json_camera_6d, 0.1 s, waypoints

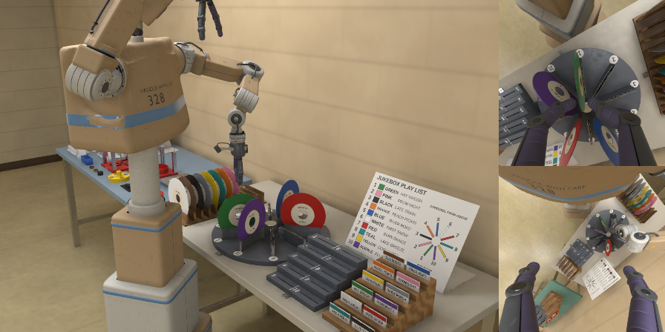R -115 -400 1522, 15 95 27, 30 -30 90, 126, tips 0 -74 146, 0 74 147. L -39 53 1880, 3 97 24, -21 -23 95, 17, tips 0 17 146, 0 -17 146. Base. Camera 880, -1 -95 -31
{"right": {"position": [-0.115, -0.400, 1.522], "rotation": [-0.943, 0.050, 0.330, 0.301, -0.302, 0.905], "gripper": 0.126, "thumb": [0.000, -0.074, 0.146], "index": [0.000, 0.074, 0.147]}, "left": {"position": [-0.039, 0.053, 1.880], "rotation": [-0.977, 0.076, -0.199, -0.212, -0.233, 0.949], "gripper": 0.017, "thumb": [0.000, 0.017, 0.146], "index": [0.000, -0.017, 0.146]}, "base": [0.000, 0.000, 0.000]}

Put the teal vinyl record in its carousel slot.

{"right": {"position": [-0.115, -0.400, 1.522], "rotation": [-0.943, 0.051, 0.330, 0.301, -0.302, 0.905], "gripper": 0.126, "thumb": [0.000, -0.074, 0.146], "index": [0.000, 0.074, 0.147]}, "left": {"position": [-0.042, 0.024, 1.886], "rotation": [-0.994, 0.040, -0.103, -0.110, -0.249, 0.962], "gripper": 0.018, "thumb": [0.000, 0.017, 0.146], "index": [0.000, -0.017, 0.147]}, "base": [0.000, 0.000, -0.001]}
